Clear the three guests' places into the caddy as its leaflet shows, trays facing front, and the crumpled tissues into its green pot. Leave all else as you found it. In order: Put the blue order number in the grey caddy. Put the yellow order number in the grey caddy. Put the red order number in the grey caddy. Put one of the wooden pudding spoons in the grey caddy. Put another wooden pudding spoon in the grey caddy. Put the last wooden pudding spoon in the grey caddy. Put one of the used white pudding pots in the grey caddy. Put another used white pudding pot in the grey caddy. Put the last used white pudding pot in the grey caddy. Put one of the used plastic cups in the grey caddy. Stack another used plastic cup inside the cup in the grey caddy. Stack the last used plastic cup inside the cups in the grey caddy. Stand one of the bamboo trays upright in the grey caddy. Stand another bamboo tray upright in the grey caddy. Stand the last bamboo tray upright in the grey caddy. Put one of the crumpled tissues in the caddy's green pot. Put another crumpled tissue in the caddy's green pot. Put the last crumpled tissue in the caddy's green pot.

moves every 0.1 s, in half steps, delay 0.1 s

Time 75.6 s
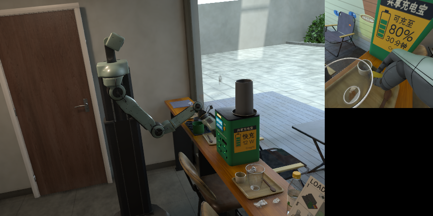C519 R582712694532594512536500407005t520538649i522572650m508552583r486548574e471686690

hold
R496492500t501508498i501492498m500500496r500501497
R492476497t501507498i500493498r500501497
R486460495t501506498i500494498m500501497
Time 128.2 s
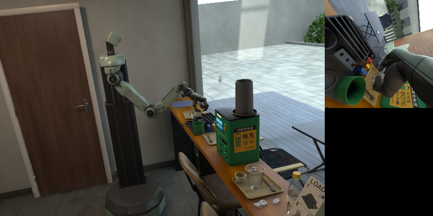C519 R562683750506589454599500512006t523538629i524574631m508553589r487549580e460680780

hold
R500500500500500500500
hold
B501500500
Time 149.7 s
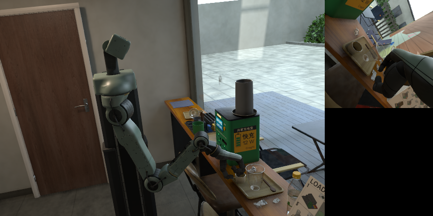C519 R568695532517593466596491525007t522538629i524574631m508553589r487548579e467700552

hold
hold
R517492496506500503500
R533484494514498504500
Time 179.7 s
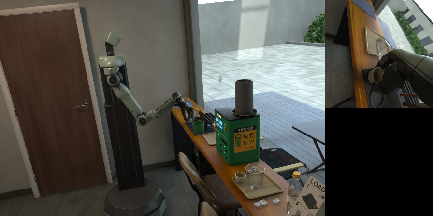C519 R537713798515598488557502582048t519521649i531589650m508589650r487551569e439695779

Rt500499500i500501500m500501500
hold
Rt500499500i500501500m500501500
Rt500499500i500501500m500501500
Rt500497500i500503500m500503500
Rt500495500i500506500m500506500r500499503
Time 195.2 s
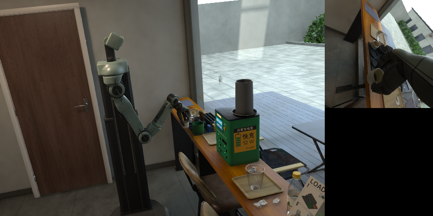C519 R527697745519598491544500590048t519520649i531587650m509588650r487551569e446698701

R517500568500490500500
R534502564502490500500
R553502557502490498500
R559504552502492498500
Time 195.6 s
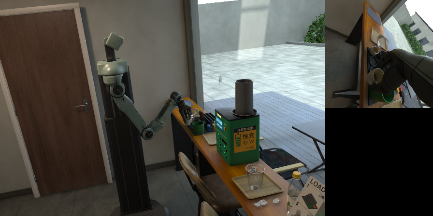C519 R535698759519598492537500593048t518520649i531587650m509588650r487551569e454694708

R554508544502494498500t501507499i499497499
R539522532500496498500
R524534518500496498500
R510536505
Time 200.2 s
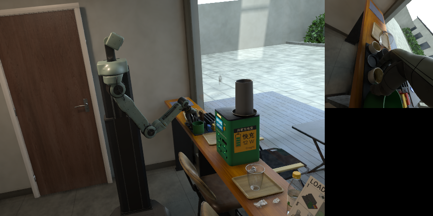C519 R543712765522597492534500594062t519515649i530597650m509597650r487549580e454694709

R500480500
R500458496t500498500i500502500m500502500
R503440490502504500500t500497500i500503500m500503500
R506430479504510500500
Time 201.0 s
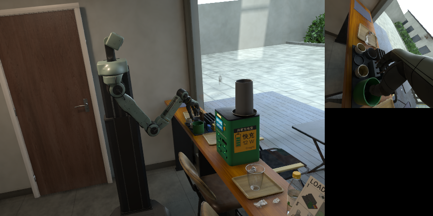C519 R550687748520598496555492583068t520513649i530599650m509599650r487549580e463689706

R568464406510538501500
R577480409510536501500
R581490410510534501500
R583492410510534499500
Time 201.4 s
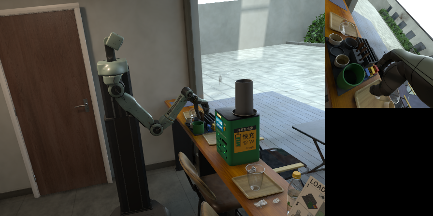C519 R567682728518598499576487564068t520513649i530599650m509599650r487549580e471685698

R581492410508534499500
R581494410508534499500
R579508409508536499500
R573528411508536499500
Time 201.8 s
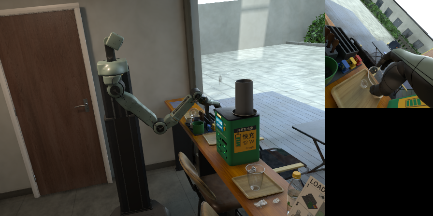C519 R583682710517599501589484544068t520512649i530599650m509599650r487549580e479680691

R560552424508534499500
R546568440508530499500
R534572459504524498500
R525568474502516498500
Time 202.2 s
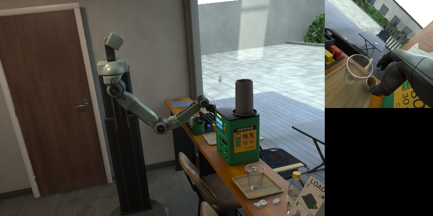C519 R594695696516599503596484521068t520512649i530599650m509599650r487549580e479679687

R515558487500508498500
R508546497500504498500
R504528502
hold
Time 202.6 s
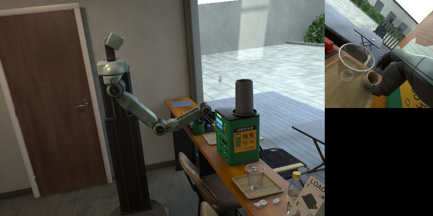C519 R597705694517599504597483517068t520512649i530599650m509599650r487549580e477681687

hold
hold
R502512500
R504524500
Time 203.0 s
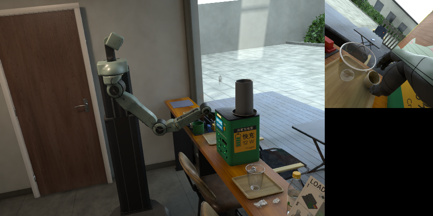C519 R597707694517598503597483517068t520512649i530599650m509599650r487549580e477681687

R504528502
R504526502
R502522502
R502516500
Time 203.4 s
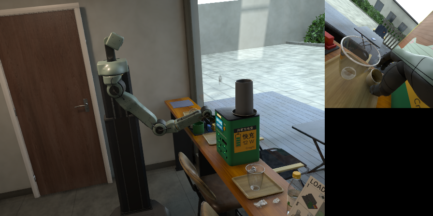C519 R598713695517599503597483517068t520512649i530599650m509599650r487549580e476681687

R502508500
hold
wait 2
Rt500504500i500497500m500497500
Rt500506500i500495500m500495500
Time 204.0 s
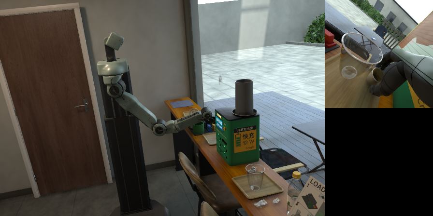C519 R598713695517598503597483517065t520514649i530598650m509598650r487549580e476681687

hold
Rt500504500i500495500m500495500
Rt500504500i500495500m500495500
Ri500495500m500495500
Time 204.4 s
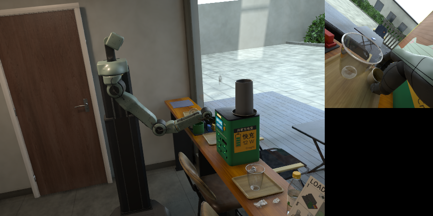C519 R598713695517598503597483517052t520520649i530592650m509591650r487549580e476681687

Rt500504500i500495500m500495500
Rt500499500i500499500m500495500
Rt500503500i500499500m500499500r500500499
Rt500508499i500497499m499499499r500500497
Rt500512498i500495499m499498499r500500496
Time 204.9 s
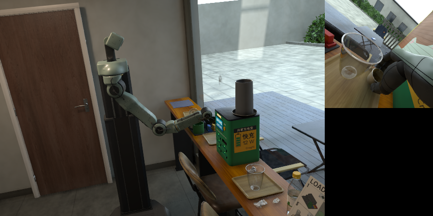C519 R598713695517598503597483517050t520520649i530590650m508589650r487549579e476681687

Rm500496499
Ri500494499m500494499r500500497
Rt501510499r500500497
Rr500500497
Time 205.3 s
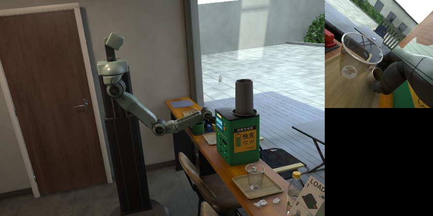C519 R598713695517598503597483517048t519522648i531589650m508589650r487549574e476681687

Rm500495499r500500497
Rr500501497
R498490500t501510499m500496499r500501497
R496476500t501509499i499495500r500501497
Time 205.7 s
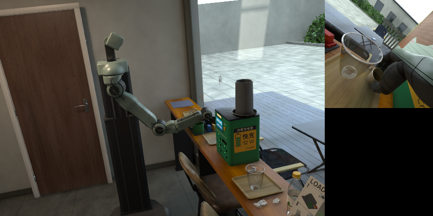C519 R598712695517598503597483517048t520521649i531589650m508589650r487550570e476681687

R492460499t501508499i499496500m500497499
R486446497r500501498
R472442495500498500500r499502499
R452446493500494500500t500507499
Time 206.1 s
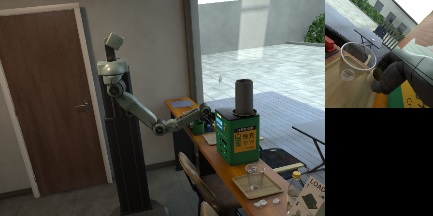C519 R595702694518598503597482518049t520521649i531589650m508589650r486551568e476682687

R431454489500492500500
R413460485500490502500r500500501
R403464502500486502500
R398466532500482502500
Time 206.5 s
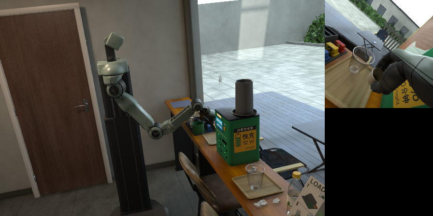C519 R574691694518598505594481527049t520521649i531589650m508589649r486552568e467688685

R405470565500482502500t501507499r500499500
R422478593500482504500
R439484611500482504500i500497499
R450488616502484504500
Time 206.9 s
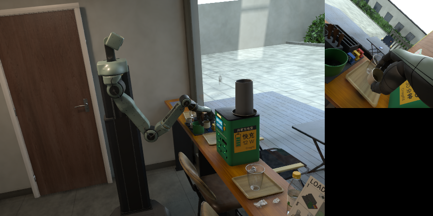C519 R559687712518598506591481538049t520521649i531589650m508589649r486551568e459693691

R456494616502484502500
R458498618502484502500
R460502621500486502500
R464508621500484500500
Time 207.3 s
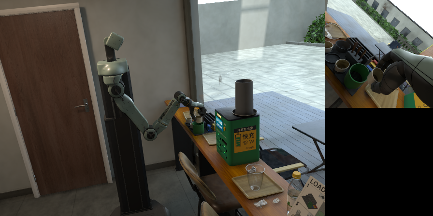C519 R550686738516598508586483548049t520521649i531589650m508589649r486551568e456694701

R468514617502484500500
R473520614502486500500
R475522608502486500500
R478524600502486500500
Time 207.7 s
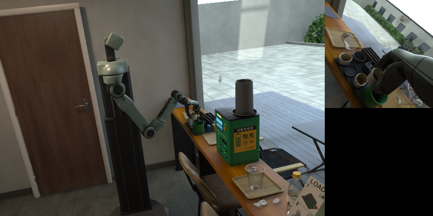C519 R543691766514599510580483558049t520521649i531589650m508589649r486551568e453694710

R483528587502488500500
R491534571502490500500
R495542552
R497548528502496498500
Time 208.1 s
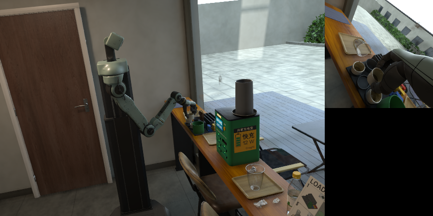C519 R541698780513599511576483563049t520521649i531589650m508589649r486551568e451694714

R499548510
R500540502
R500526500
R500510498500500500500
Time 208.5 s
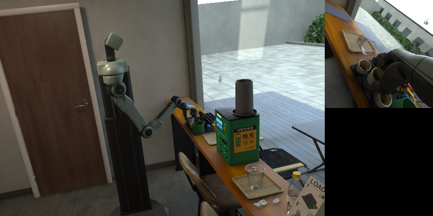C519 R540707782514598511575482563049t520521649i531589650m508589649r486551568e448696713

hold
hold
R500504500500500502500
R500508500498500504500
R500508500
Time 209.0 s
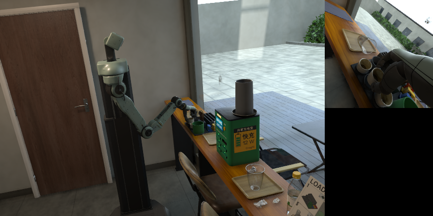C519 R540708781512599511575483564049t520521649i531589650m508589649r486551568e448695713

R500506500498500502500
R500504500
R500504500
R500504500
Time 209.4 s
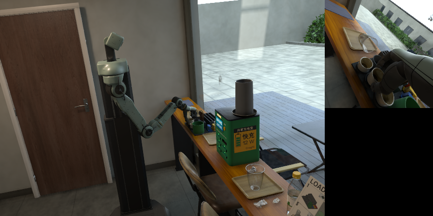C519 R541709782511599509576485564049t520521649i531589650m508589649r486551568e448695713

R498506500
R498512500
R500518500
R500512500
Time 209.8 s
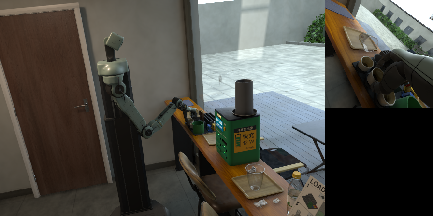C519 R540712782511599509576485564049t520521649i531589650m508589649r486551568e447696713

hold
hold
Rt499506500i499497500m500498500
Rt500502500i500499500m500499500
Rt500499500i500501500m500501500
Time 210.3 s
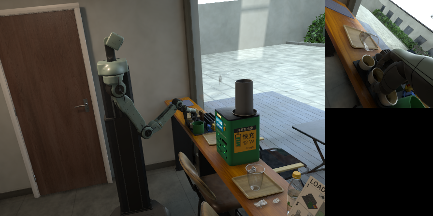C519 R540713782511599509576485564049t520521649i531589650m508589650r486551568e447696712

hold
Rt500499500i500501500m500501500
Ri500501500m500501500
Rt500497500i500503500m500503500
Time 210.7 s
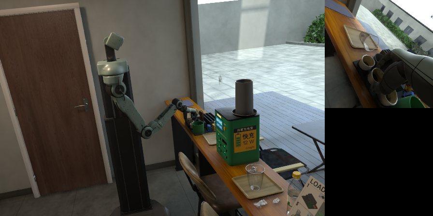C519 R540713782511599509576485564052t520519649i531591650m508590650r486551568e447696712

Rt500496500i500505500m500506500r500499503
Ri500505500r500499506
Rr500499506
Rr501499506
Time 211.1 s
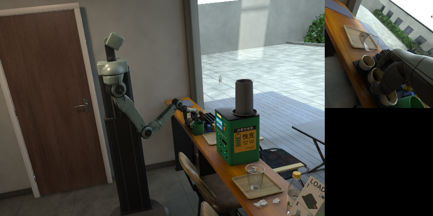C519 R540712782511599509576485564061t519516649i531596650m508596650r486550573e447696713

Rm500501500r501499505
Rr500499504
hold
hold
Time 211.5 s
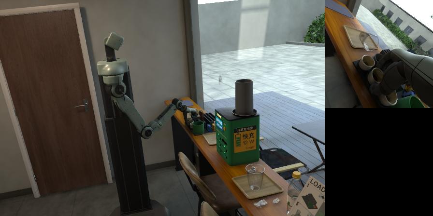C519 R540712782511599509576485564062t520515649i531596650m508597650r486548579e447696713

R500482500r500500501
R500462498t500499500i500502500m500502500
R500446496502502502500t500495500i500506500m500505500
R503436492506504505500t500492500i500509500m500508500
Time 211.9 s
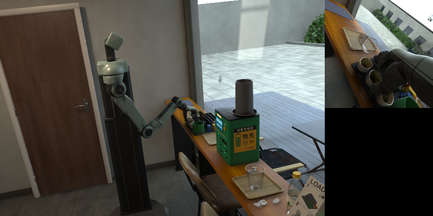C519 R540705781511599510576485563066t520514649i531599650m508599650r486548580e450695714

R506428482513510507500t500490500i500510500m500510500
R509426469519518510500t500489500i500510500m500511500
R512428461523522512500t500489500i500511500m500511500
R514434457525522515500t500489500i500509500m500510500
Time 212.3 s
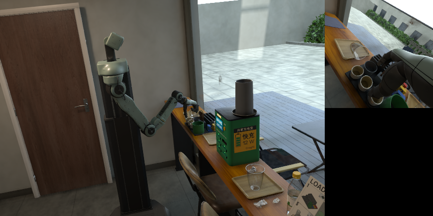C519 R542689776506597523584483551093t519500649i531612650m509612650r486548580e455692713

R518448456523520514500i500506500
R524462456521520512500
R528482459519518512500
R528494461515514510500
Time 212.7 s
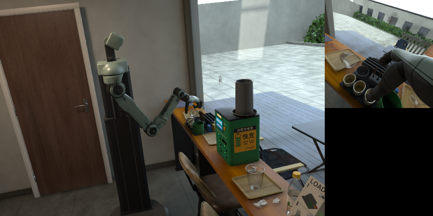C519 R548680766501592540593485533106t519493649i531618650m509618650r486548580e460691708

R523500468511512507500
R518502476510510505500
R512502485
R502500496502502500500
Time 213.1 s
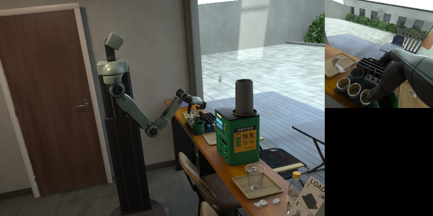C519 R551680761501589545595486527106t519493649i531618650m509618650r486548580e461691705

hold
hold
hold
B495500500
